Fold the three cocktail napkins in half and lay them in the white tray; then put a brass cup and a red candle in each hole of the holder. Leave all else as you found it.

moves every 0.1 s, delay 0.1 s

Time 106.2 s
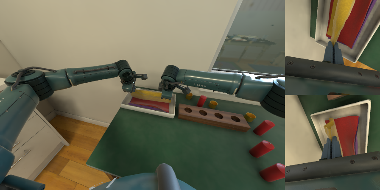C538 R536595369513587548476550417002e587536296 L488595383513587548476550417002e416543317

R501496502 L500496502
R501493503499500500500 L500493503
R501491504 L501491504
R502488504 L501488506
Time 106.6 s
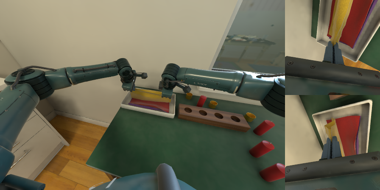C538 R537593370513587548476550416002e587536296 L488593383513587548476550416002e416542317

R502487506 L501487506
R502487507 L502487507499500500500
R502488508499500500500 L502488508
R503489508 L502489509499500500500
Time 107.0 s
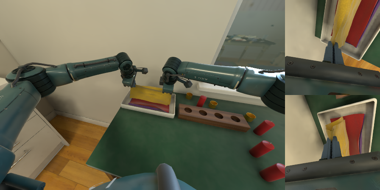C538 R538588373513587547476549416002e586533296 L489587387513587547476549416002e419540318

R503490509499500500500 L502490509499500500500
R503491510498500500500 L503491511498500500500
R504491512 L503492512
R503493512499500501500 L503493512499500501500
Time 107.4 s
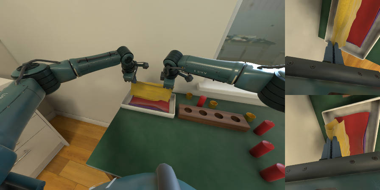C538 R539584376513588545476547415002e584532297 L490584390513588545476547415002e422539319

R503494512499500501500 L503494512499500501500
R504496513498500500500 L504496513498500501500
R504498514498500500500 L504498514
R504500514 L504500514499500500500
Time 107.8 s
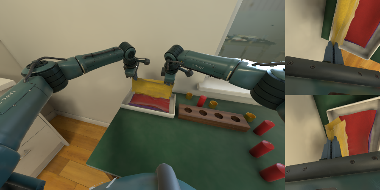C538 R541582382513589543476545414002e579532299 L491582396512589543476545414002e430538321

R504500514499500501500 L503501513499500500500
R503500513 L503501512
R503501511499500500500 L503501510499500500500
R502501507 L502501507
